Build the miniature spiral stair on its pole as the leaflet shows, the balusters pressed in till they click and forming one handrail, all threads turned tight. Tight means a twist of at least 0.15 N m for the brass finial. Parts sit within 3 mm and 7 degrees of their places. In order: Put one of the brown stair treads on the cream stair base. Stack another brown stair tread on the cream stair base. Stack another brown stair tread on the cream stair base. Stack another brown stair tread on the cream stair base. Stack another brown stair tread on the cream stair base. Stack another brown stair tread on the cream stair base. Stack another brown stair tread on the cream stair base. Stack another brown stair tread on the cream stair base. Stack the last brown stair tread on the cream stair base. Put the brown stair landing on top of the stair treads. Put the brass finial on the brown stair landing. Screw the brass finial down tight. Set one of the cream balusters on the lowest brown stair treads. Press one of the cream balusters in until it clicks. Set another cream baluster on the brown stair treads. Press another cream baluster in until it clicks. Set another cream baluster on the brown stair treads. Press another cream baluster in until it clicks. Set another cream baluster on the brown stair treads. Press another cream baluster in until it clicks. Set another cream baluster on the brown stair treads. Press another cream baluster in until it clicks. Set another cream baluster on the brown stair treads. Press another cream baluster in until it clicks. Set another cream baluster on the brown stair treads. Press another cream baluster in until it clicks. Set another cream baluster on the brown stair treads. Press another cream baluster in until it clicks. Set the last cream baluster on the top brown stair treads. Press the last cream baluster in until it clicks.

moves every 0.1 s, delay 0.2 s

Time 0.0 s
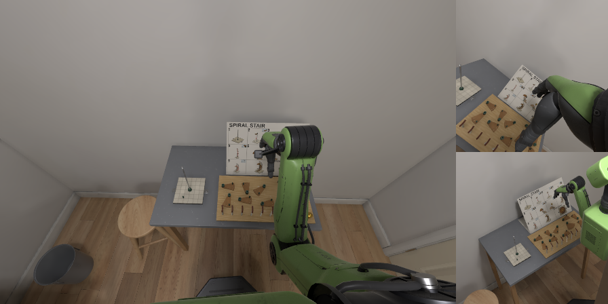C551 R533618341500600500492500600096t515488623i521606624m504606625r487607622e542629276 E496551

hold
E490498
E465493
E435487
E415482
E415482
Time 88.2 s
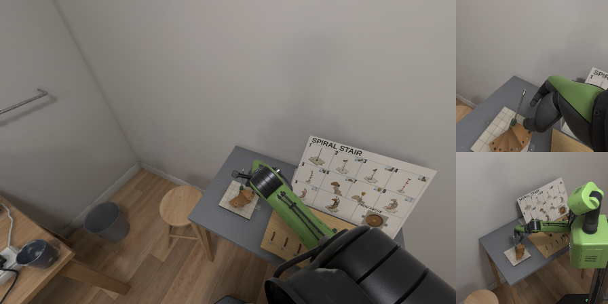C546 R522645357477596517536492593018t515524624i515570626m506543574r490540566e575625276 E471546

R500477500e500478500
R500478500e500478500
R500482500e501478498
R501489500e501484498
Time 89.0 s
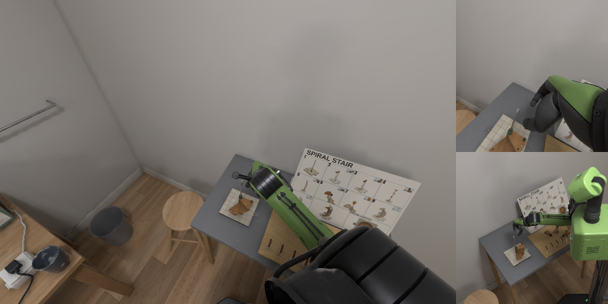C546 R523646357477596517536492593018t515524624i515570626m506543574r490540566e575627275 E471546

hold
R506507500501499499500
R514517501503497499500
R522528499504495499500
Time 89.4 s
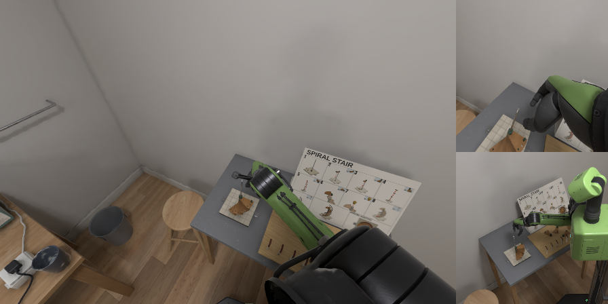C546 R523647357477596517536492593018t515524624i515570626m506543574r490540566e576626275 E471546

R527534497504493500500
R529537493504491501500
R530538489502490502500
R530537485501490502500
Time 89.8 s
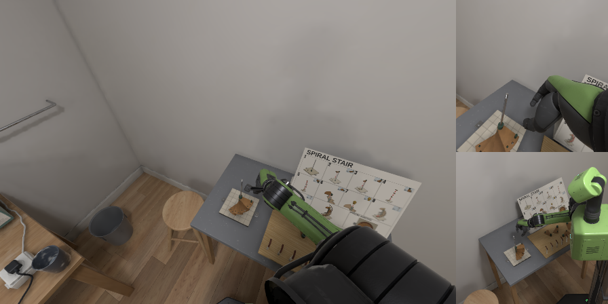C546 R534661356476595520526486596018t515524624i515570626m506543574r490540566e591618268 E471546

R530536482499489503500
R531534478498489504500
R533532474497489504500
R534529471496490504500
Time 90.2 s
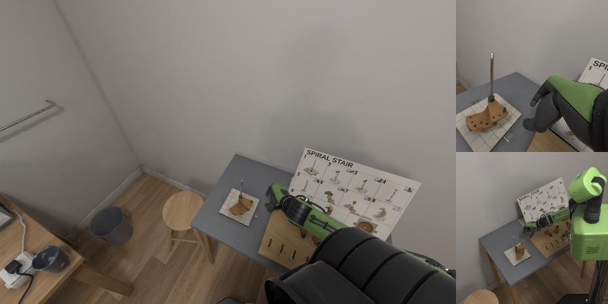C546 R547676348469594515512488599018t515524624i515570626m506543574r490540566e603607263 E471546

R535526468496490505500
R536522466496491505500
R537518465495492505500
R538514464495492505500
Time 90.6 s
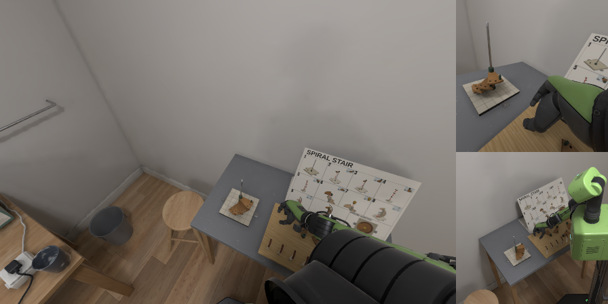C546 R561688335462592505498494600018t515524624i515570626m506543574r490540566e609598260 E471546

R538511462495492505500
R538507462495493505500
R538503462495494505500
R536499464495495505500
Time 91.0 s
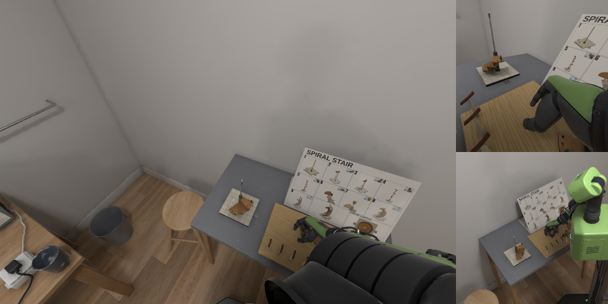C546 R577693319455589494487500599018t515524624i515570626m506543574r490540566e613591258 E471546

R532497467495496504500
R524496475497497503500
R516496483498497502500
R507498491
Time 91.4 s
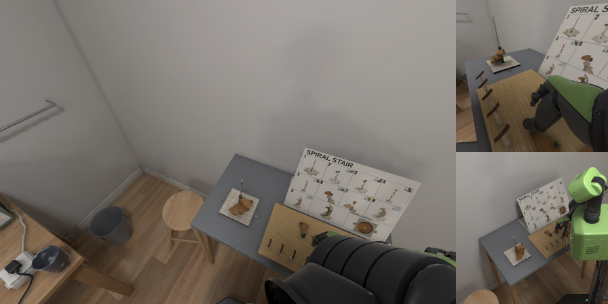C546 R591692305450586486481505598018t515524624i515570626m506543574r490540566e615587256 E471546

R502499497
hold
hold
hold
hold
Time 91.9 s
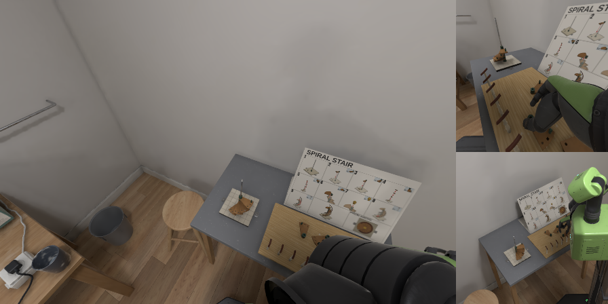C546 R593691303450585485480506598018t515524624i515570626m506543574r490540566e616586256 E471546

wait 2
R499503500501501499500
R499507501502502498500
R500510500502503498500
R500512500503504497500
R500514500503504497500
R499513500503503497500
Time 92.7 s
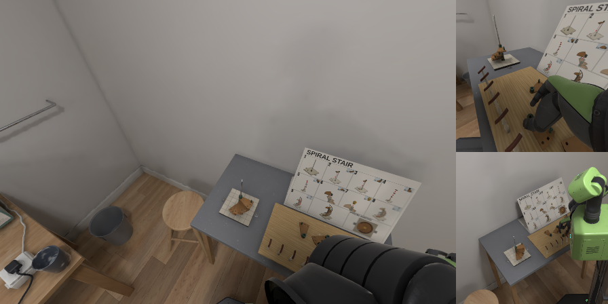C546 R593694303452587488483504598018t515524624i515570626m506543574r490540566e614590253 E471546

R499510500502502498500
R500507499502501499500
hold
R500501500
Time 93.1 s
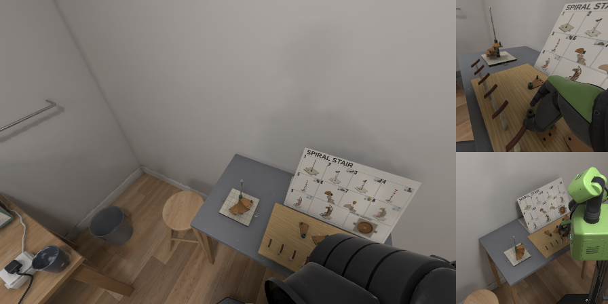C546 R593699303454589494487500599018t515524624i515570626m506543574r490540566e611594250 E471546

hold
hold
Rt500504500i500493500
Rt500505500
Rt500505500i501492499
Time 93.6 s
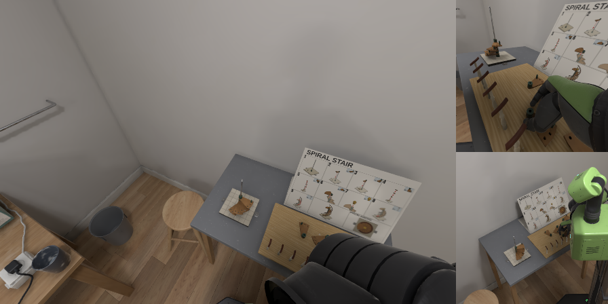C546 R593700303455589495487499599014t515526624i515567626m506543574r490540566e611595250 E471546

Rt500505500i501492499
Rt500504500i501493500
Rt500504500
Rt500502500i500499500
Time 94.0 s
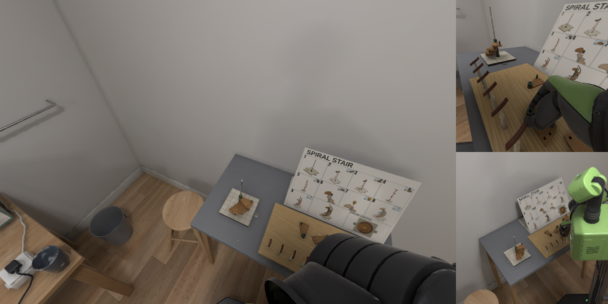C546 R593700303455589495487499599006t515531625i516559626m506543574r490540566e611595250 E471546

Rt500504499i500496498m500500499
Rt500508497i501491496m500500497r500500497
Rt501510496i502490496
Rt501511497i502490497m500500497r500500497
Rm500500497r500500497
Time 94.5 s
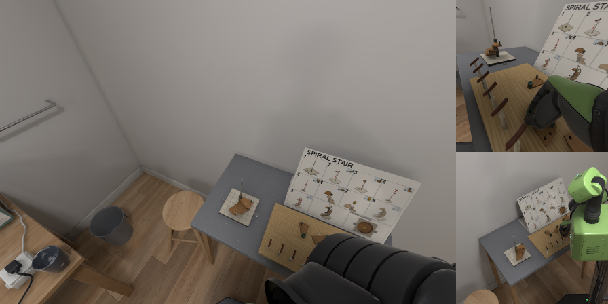C546 R593700303455589495487499599004t515532624i516557625m506543573r490540565e611595250 E471546

Rm500500497r500500497
Rm500500497
Rm500500497r500501497
hold
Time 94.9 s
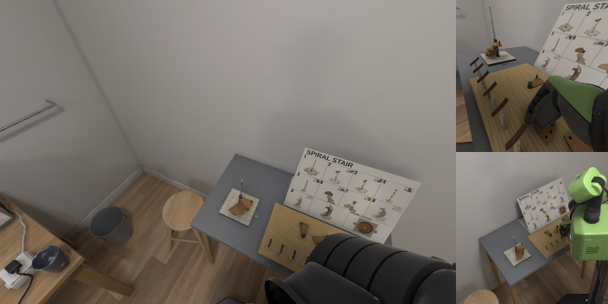C546 R593700303455589495487499599003t515532624i517557625m506544569r490540560e611595250 E471546

R500495500m500500497r500501497e500494500
R500487500e500486500
R499478500m500500497r500501498e502478501
R499473499e502473502
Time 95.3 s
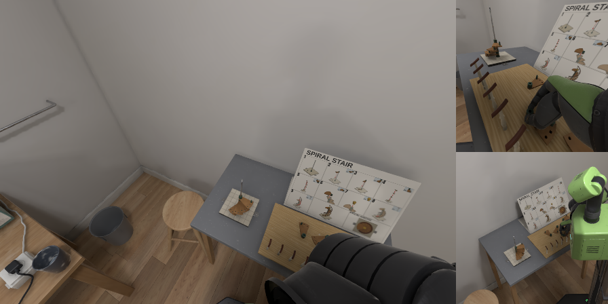C546 R593700303454589494487500599003t515532624i517557625m506544565r490541557e611594250 E471546

R500472499e503472502
R500474499500501499500m500501499r500501499e501475501
R499480500e499480499
R499488500e497488498
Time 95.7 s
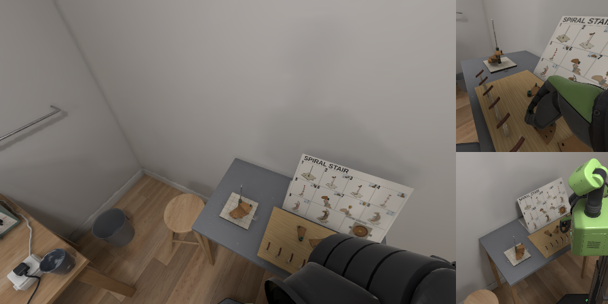C546 R593699303455589493487501599003t515532624i517557625m506544563r490543556e612595251 E471546

hold
hold
hold
hold
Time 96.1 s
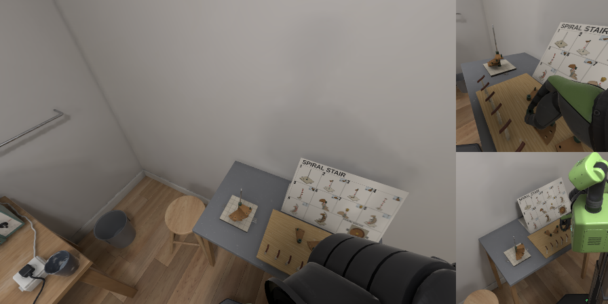C546 R593700303455589494487500599004t515532624i517557625m506545563r490543555e611595250 E471546

hold
R500500500
R500502500
R500503500
Rt502510497
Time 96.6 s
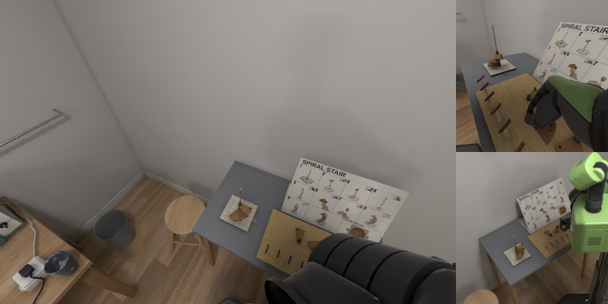C546 R593700303455589494487500599004t515532624i517557625m506545563r490543555e611595250 E471546

hold
hold
B500500503
B500500515
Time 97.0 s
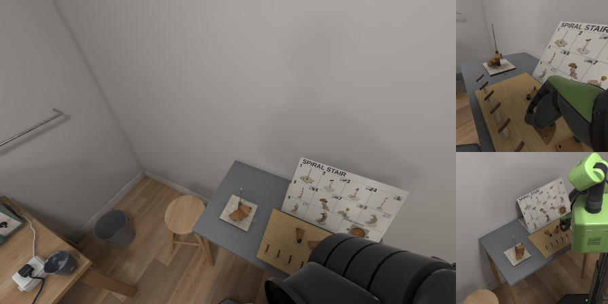C546 R593700303455589494488500599004t516533624i517558625m506545563r490543555e611595250 E471546

B500500534
R499500501 B500500550
R498499502 B500500558
B500500556
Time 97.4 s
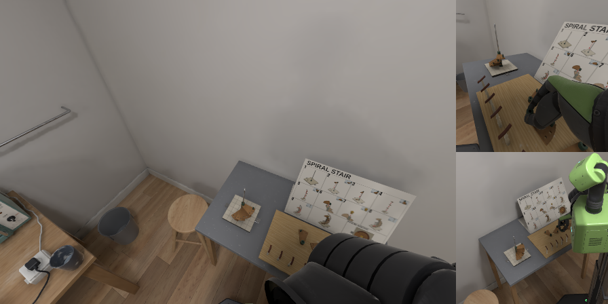C546 R593700303455589495488500599004t516533624i517558626m506545563r490543555e611595250 E471546

B500500546
B500500527
R501500498
R502501498
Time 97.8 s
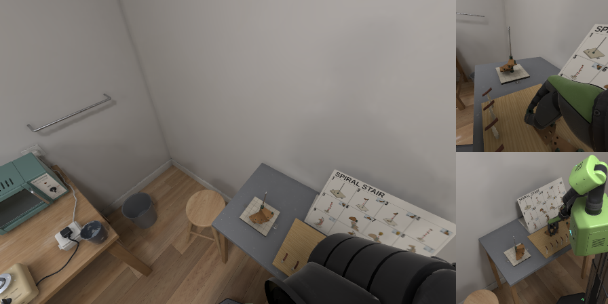C546 R593700303455589494487500599004t516533624i517558626m506545563r490543555e612594250 E471546

hold
hold
hold
R498493511499499500500
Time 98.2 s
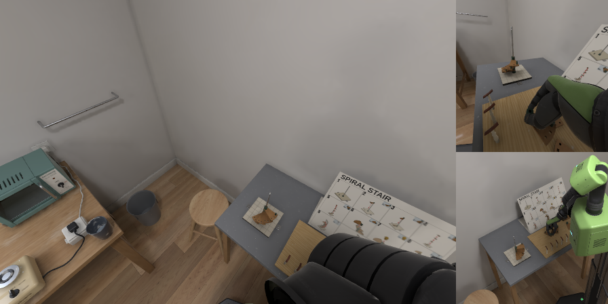C546 R593700303455589494488500599004t516533624i517558626m506545563r490543555e611595250 E471546

R497485523498499500500
R492477536497498500500
R486472544496498500500
R478469548496498500500
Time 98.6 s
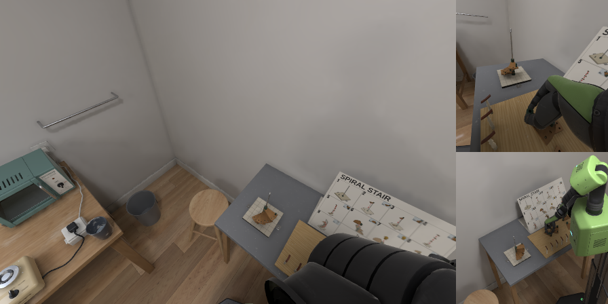C546 R591695312455589491486503599004t516533624i517558626m506545563r490543555e614590257 E471546

R473469546496499499500
R467470541496500499500
R462471537497501499500
R459471535499502499500
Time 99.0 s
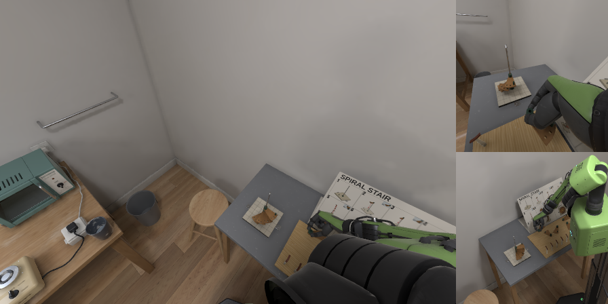C546 R582683328456589485484508598004t516533624i517558626m506545563r490543555e616578274 E471546

R457471533501503499500
R456471530502505499500
R457469527504507498500
R460468525506509498500
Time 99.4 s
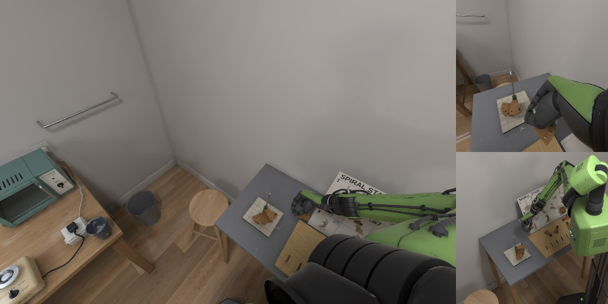C546 R565671343457589486488510599004t516533624i517558626m506545563r490543555e614569288 E471546

R466469522508510499500
R476475516507509500500
R486483510506506500500
R494491506
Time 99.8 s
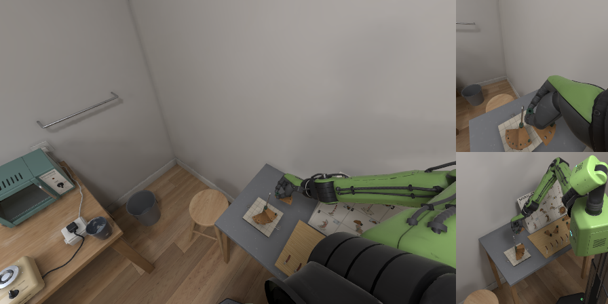C546 R550658353458591499501501600004t516533624i517558626m506545563r490543555e613566294 E471546

R498497502501501501500
hold
hold
hold
